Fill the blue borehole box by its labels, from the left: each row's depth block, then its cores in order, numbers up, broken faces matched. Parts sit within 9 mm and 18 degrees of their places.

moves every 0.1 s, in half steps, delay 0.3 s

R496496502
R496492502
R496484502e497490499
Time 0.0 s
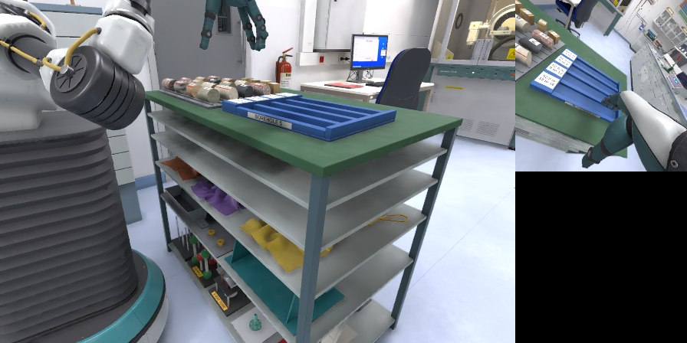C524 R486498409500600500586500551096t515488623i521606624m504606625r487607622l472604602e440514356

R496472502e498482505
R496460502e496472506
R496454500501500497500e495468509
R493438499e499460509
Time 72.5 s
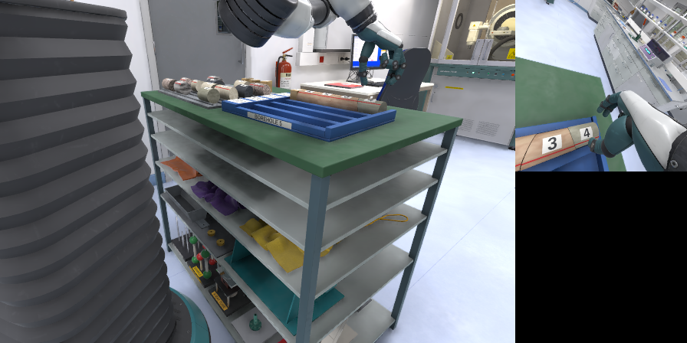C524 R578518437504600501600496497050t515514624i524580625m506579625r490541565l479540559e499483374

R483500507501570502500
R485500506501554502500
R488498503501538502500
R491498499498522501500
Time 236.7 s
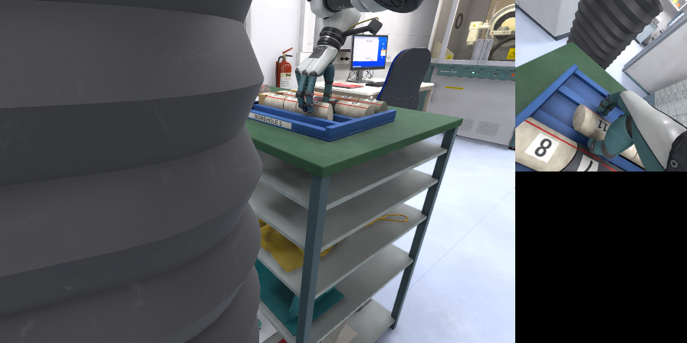C524 R538531428507600506423509436053t516513624i525581626m507581625r490543556l478541551e551472366

R477484547500536500500m500499500
R482494534500526500500r500500504l500501503
Rt500501500r500500502l500500502
R495498504r500500502
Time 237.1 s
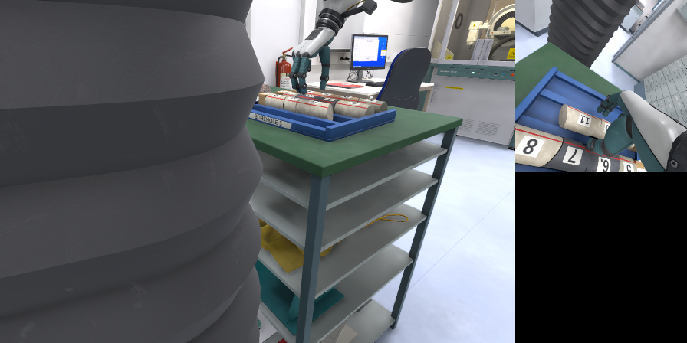C524 R535522436507600504412509452052t515513625i524580626m507580625r490540562l479539557e552468369

R499496498
hold
hold
hold
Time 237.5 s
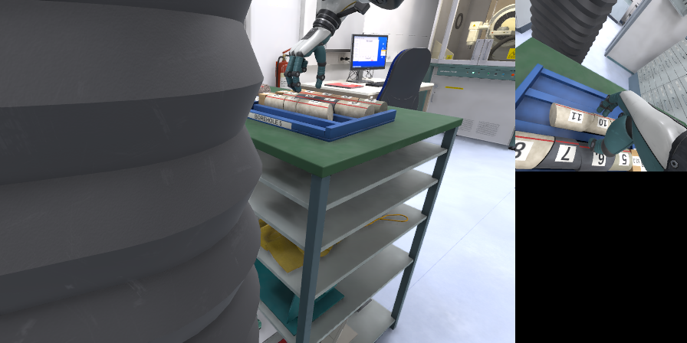C524 R533522439508600503409508460050t515514625i524580626m507579625r490540566l478539559e548470372

hold
B503501501
B508502503
B513504504
B519506506
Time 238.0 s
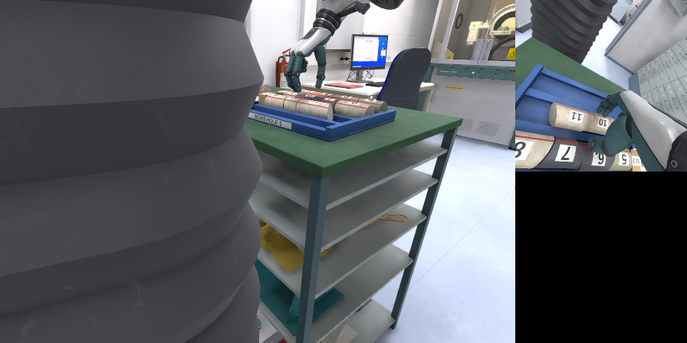C524 R533522439508600503409508460050t515514625i524580626m507579625r490540566l478539559e548470372

B525507508
B530508510
B534510512
B538512513
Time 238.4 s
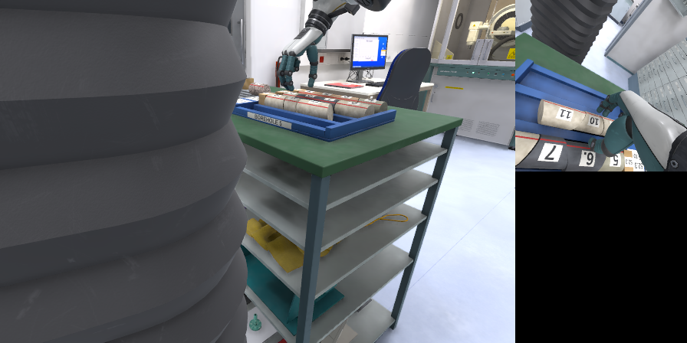C524 R527522445508600504409508458050t515514625i524580626m507579625r490540566l478539559e544470377

B541513515
B544513516
B548514517
B550515517
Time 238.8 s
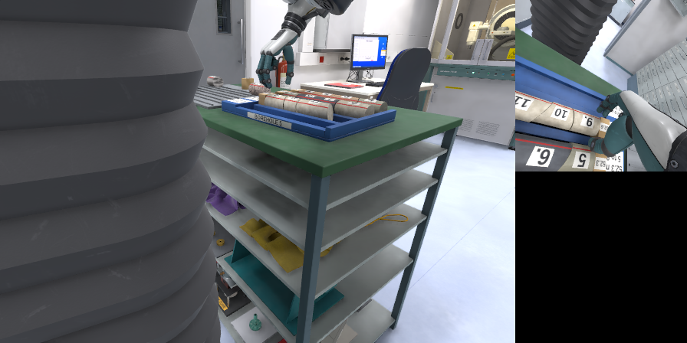C524 R513522460507600504411508455050t515514625i524580626m507579625r490540566l478539559e533470392

B552516517
B552515518
B552515518
B552516518
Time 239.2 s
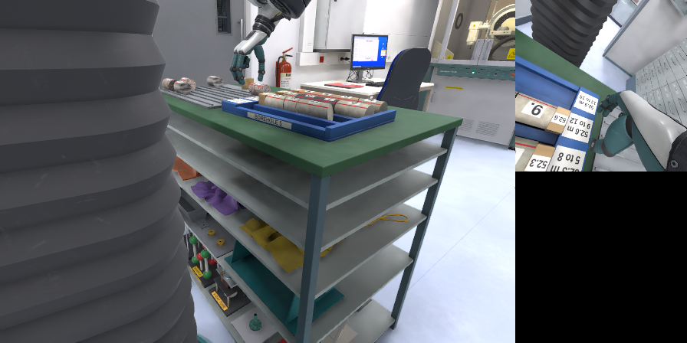C524 R492522480507600504413508451050t515514625i524580626m507579625r490540566l478539559e516470412

B551516517
B549515517
B547514516
B545513516
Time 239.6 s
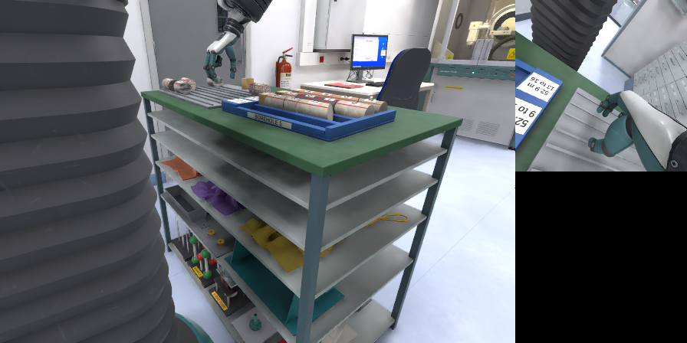C524 R468522500507600504416508446050t515514625i524580626m507579625r490540566l478539559e495470433

B542512514
B538511513
B533510511
B528508510
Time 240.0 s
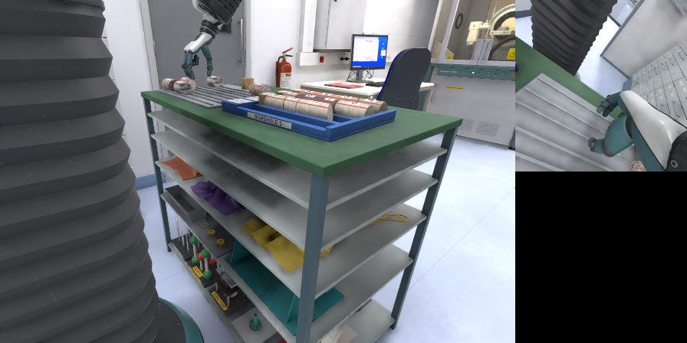C524 R445522517507600505419508442050t515514625i524580626m507579625r490540566l478539559e476470451

B523507508
B518505506
B513504504
B507502503
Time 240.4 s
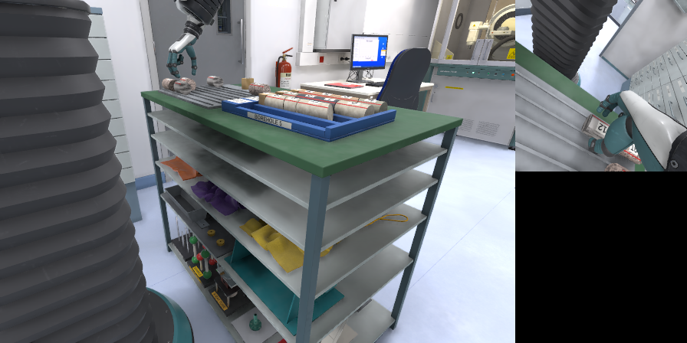C524 R430522527507600505421509440050t515514625i524580626m507579625r490540566l478539559e462470464

hold
hold
hold
hold
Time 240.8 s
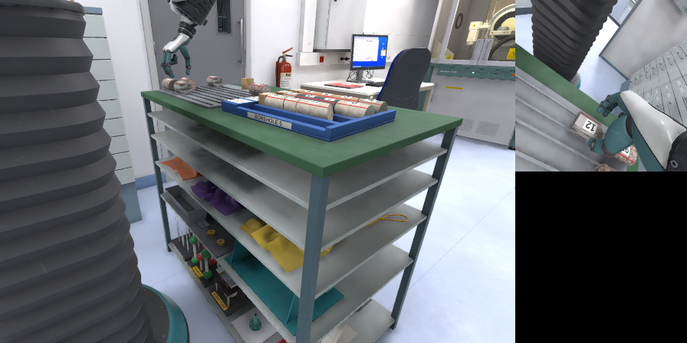C524 R424522531507600505421509439050t515514625i524580626m507579625r490540566l478539559e456470469

hold
R500508496t500497500i500503500m500504500
R506520493
R508536492t500497500
